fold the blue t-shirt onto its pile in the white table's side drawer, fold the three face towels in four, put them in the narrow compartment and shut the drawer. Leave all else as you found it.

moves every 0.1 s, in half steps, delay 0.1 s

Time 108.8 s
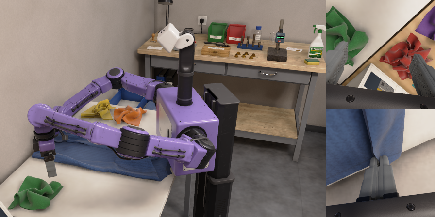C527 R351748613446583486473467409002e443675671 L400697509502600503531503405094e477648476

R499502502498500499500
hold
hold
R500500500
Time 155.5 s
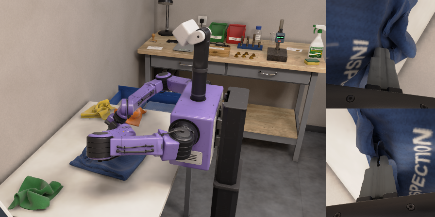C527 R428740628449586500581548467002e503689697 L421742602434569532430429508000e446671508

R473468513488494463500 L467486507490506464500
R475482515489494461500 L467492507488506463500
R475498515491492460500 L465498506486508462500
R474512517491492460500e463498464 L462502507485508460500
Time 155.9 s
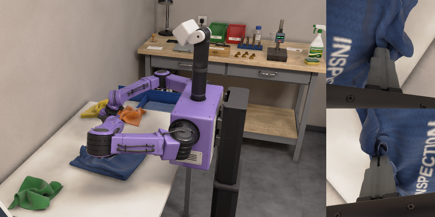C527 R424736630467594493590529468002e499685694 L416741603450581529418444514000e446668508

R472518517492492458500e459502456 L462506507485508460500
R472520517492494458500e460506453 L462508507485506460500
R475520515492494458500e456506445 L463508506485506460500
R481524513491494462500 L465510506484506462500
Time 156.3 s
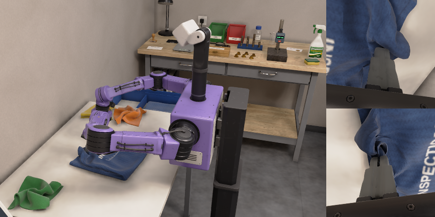C527 R420738633489599488595507471002e493686687 L410742604469592523409464521000e445668514

R488528511492496464500 L467514507486506464500
R493530510493496467500 L469518507487506467500
R495532509495496469500 L469522507486504469500
R493532508497496470500 L469522507488504469500
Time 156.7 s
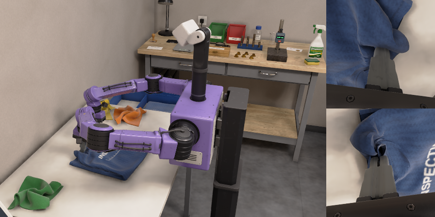C527 R417742635508598484596487473002e488687679 L404744605488598516405484526000e444672522

R494530507496496472500 L471520506488504471500
R496522505498498479500 L480514504
R499514504 L489508503495502488500
hold
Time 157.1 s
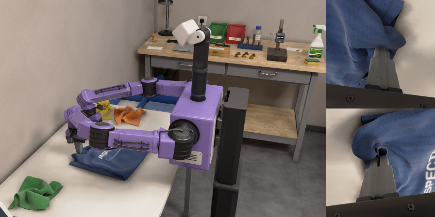C527 R417746636522596482593474475002e484688672 L400747606501599511404498528000e444675530

hold
hold
hold
hold
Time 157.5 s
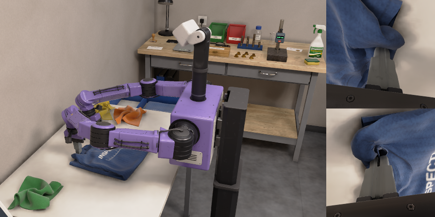C527 R417747636524596483593473475002e484688671 L400747606503599510404500529000e444676532

R486502506504502514500 L487500500502498509500
R471504512508502529500 L476498503504498516500
R459506519512504543500e524504547 L465496504506498523500
R456506520513504548511e527508550 L461494505508498523500
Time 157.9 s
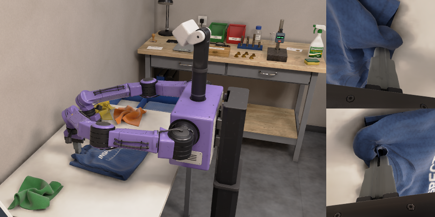C527 R414748637516598485594480474002e485688674 L398747606499599511404496528000e444676531

R462504516511504539500 L465490504507498519500
R469500512508504529521 L472488502504498514500
R477498506506502521500 L479484502503498509500
R482496505504502516500 L483482501502500507510e498500499
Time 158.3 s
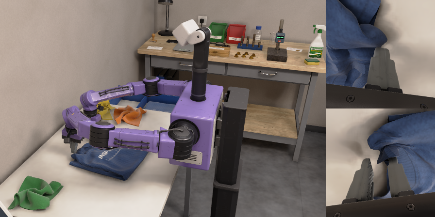C527 R409748640496599490596501471026e488689679 L393746607489598514405486527000e444674530

R484486506505500512500 L485474502501500504509
R483472509503502509505 L489466501501500504508
R481462509502500507500 L490460499
R480454511502502507500e496486499 L492454500499500502508
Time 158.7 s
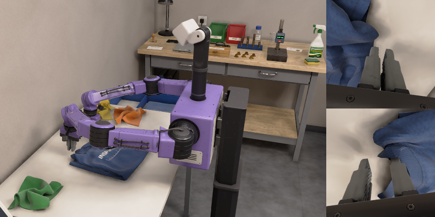C527 R406747640490599492595507471031e488688679 L391743607487598515405484527015e444674530

R480454511502500507500 L492454498500500500500
R478452510502502507505 L492454500500500500507
R478452510502500507500 L492454500
R485450508503500505510 L497452497498500499511
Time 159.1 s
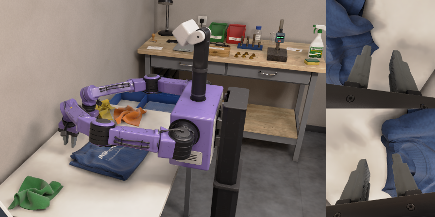C527 R403739642486599493595511470036e487684679 L389735607486598515405483526030e444671530

R518440503506500500500 L522442484493500496500
R556428496509500492509 L551434469487500494511
R586418490513502485500e523450534 L576424456481498492500e510440459
R604410487514502481510e524444532 L589420447478498491510e513436458
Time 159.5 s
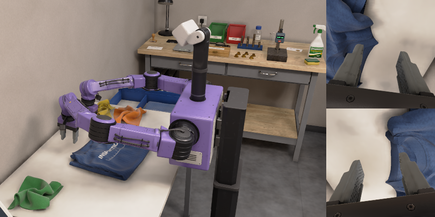C527 R405730643486599496595512471055e489678682 L393727605488599511405485527052e445664527

R608410488515502479500 L594418445476498489500e516438461
R608410488515500479510 L594418445474500488511
R608410488515500477500 L594418445474500488500
R610410489515500477509 L594418445474500488511
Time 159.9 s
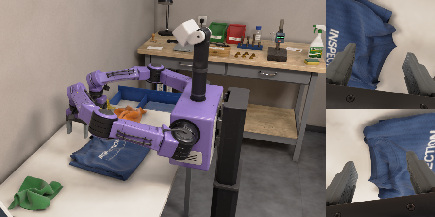C527 R421716641495600504595505471075e493669686 L406714597492600500404493528073e448654521

R612408488515500477500 L594416443474498488500
R612408488515500477510e535412502 L594416443474498488510e537430480
R612408488515500477500e537410496 L596416445474498488500e541432481
R605414490515502479500e538414493 L591420448476500489500
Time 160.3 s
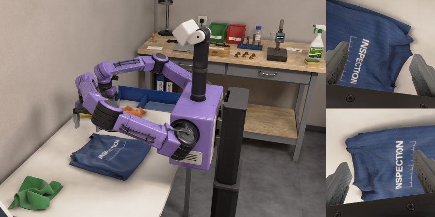C527 R438703639506599512596498471094e498655687 L420702588498599487404501528094e454643517

R578436492511502484500 L568440462482500490500
R547462495
hold
L503498497
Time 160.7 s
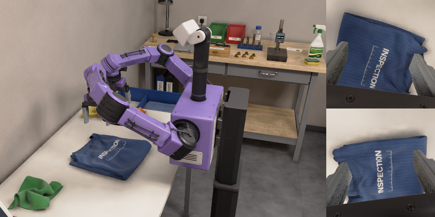C527 R449693638512598517595493470094e502648687 L430693583501598479404507527094e457637515

hold
R500498500501500498500
R502498499
hold
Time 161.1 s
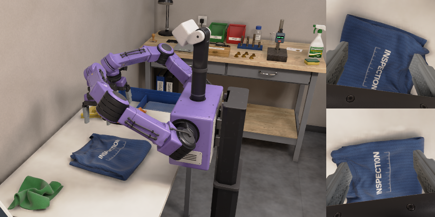C527 R449693638514597517595492470094e502647686 L431693583502598478404509527094e458637515

hold
hold
Re497500503 L500502500e498496501
Re496496505 Le496492501
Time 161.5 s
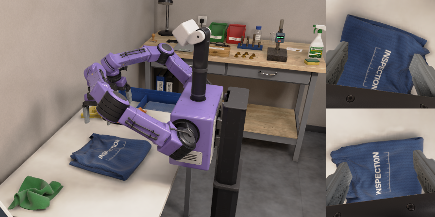C527 R450693638515597517595491470094e502647686 L431693582502597478404509527094e458637516

Re496492507 Le492486500
R500502500e493488508 Le490482499
Re493484508 Le488478498
Re493482510 Le486476498
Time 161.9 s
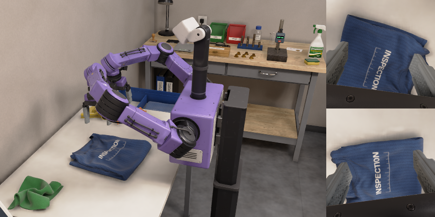C527 R450693638514597518595491470094e501645687 L431693582503597478404509527094e456634515

Re493480510 Le484472497
Re491480510 Le484470499
Re491478510 Le484470499
Re491478510 Le484470499
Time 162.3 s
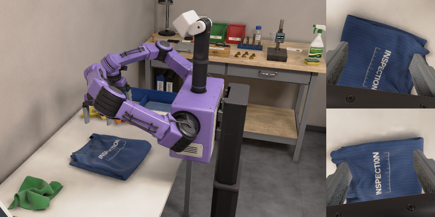C527 R450693638515597518595491470094e500642689 L431693582502597478404509527094e454630515

Re493476508 Le484470499
Re493476508 Le485468502
Re493476508 Le485468502
Re494478507 Le485470502
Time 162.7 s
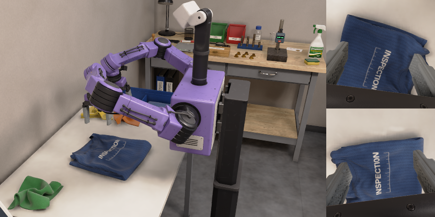C527 R450693638515597518595491470094e499638690 L431693582503597478404509527094e452625515

Re494480507 Le487472502
Re494482505 Le489476503
Re497484503 L500498500e491480502
R500498500e497486503 Le493484502
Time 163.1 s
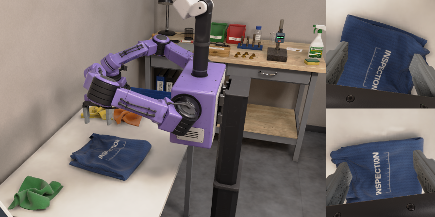C527 R450693638515597518595491470094e498635691 L431693582503597478404509527094e450621515

Re498490501
hold
hold
hold
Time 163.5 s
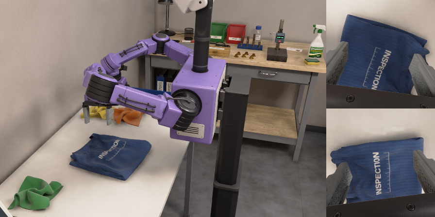C527 R450693638515597518595491470094e497634691 L431693582503597478404509527094e449620515

hold
R526524483498502508491 L526526489505502504491
R554552466494504513482 L552552480511506505483
R578576450492506519500e521544529 L576578470516508509500
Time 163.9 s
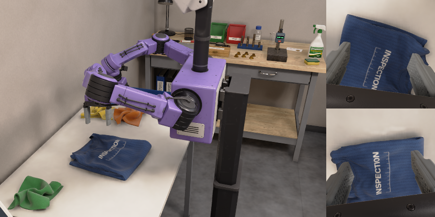C527 R452696636512598517595493469076e498635692 L433696582501598480404507528077e449621513

R588586445492506521492e522550530 L585586467520510510491e500542429
R590588443491506522500e518554524 L589588466522510511500e502548430
R590590443489506522491e515554519 L589588466522510509491e504552430
R590590443489506522500e511556512 L589588468522510509500e506552439
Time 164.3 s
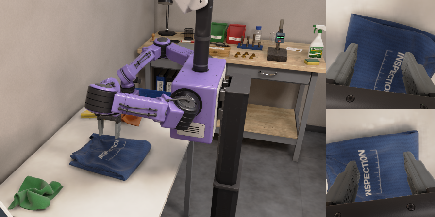C527 R464707629503599513594502466059e500641695 L444707577495599488405499532059e449625505

R590590443490506520491e505558504 L589590468522510509491e507554448
R592588442490506520500e499560498 L589590466520510510500e507558450
R588584445490506520500e493560488 L584584469520510510500
R566560459 L563562477515508507500
